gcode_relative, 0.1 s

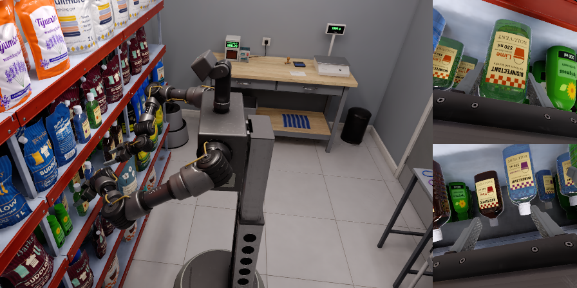R 600 -172 170, 89 1 -45, -2 100 -3, 87. L 686 40 89, 74 -3 -68, 4 100 0, 71. Base. Camera 79 1101 1154, -1 -83 -56, -100 -1 4

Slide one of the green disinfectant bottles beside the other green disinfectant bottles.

T1 G91 G1 X0.7 Y4.5 Z-6.2 A-0.2 B2.6 C1.6 S86.6
T2 G91 G1 X0.0 Y0.0 Z0.0 A0.0 B0.0 C0.0 S61.1
